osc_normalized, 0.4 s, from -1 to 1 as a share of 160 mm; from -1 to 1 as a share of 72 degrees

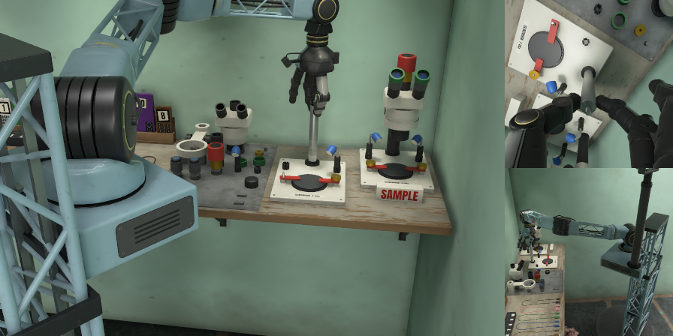R 869 234 192, 0 0 -100, 45 89 0, 18, tips 0 -23 175, 30 95 176, 0 19 177, -30 95 177. Base. Camera -305 -753 717, 62 66 -43, 73 -69 -1

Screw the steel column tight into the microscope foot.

[0.003, -0.005, -0.001, -0.001, 0.003, -0.492, 0.96, 0.000, 0.000, 0.000, 0.000, 0.000, 0.000, 0.000, 0.000, 0.000, 0.000, 0.000, 0.000, 0.000, 0.000, 0.000]
